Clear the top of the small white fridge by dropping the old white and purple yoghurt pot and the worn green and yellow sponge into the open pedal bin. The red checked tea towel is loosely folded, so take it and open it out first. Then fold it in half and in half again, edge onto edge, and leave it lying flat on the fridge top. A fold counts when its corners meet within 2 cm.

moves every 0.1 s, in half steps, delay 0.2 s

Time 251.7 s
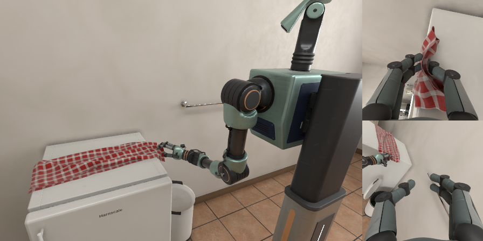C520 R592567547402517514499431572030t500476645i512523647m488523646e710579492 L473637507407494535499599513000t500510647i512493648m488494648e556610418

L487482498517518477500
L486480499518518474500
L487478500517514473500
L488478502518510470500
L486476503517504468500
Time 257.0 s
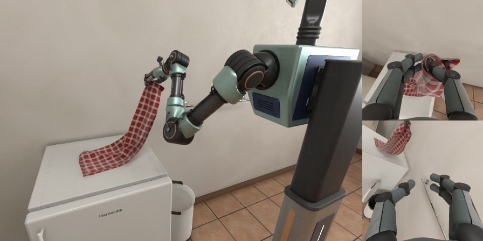C520 R592547547402517514498431572030t500476645i512523647m488523646e710559492 L459541504435553555574524563000t500510647i512493648m488494648e500573423

hold
hold
hold
hold
hold
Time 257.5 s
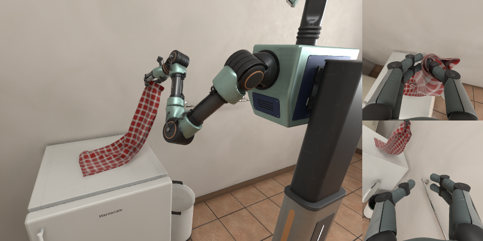C520 R592547547402517514498431572030t500476645i512523647m488523646e710559492 L459541504435553555574524563000t500510647i512493648m488494648e500573423

L498502496
L487520489504500498500
L475542479504500495500
L465554473505500493500
L463556472505500493500
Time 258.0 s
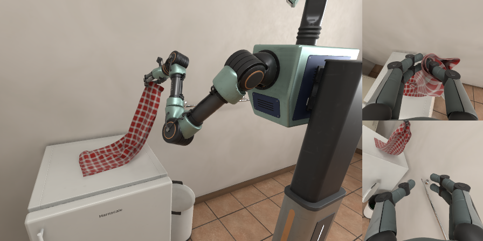C520 R592547547402517514499431572030t500476645i512523647m488523646e710559492 L457544503436553555574523564000t500510647i512493648m488494648e496572414

L459556470505500493500
L458554468503502494500
L452556465503502496500
L448556462503500496500
L445556461503500496500
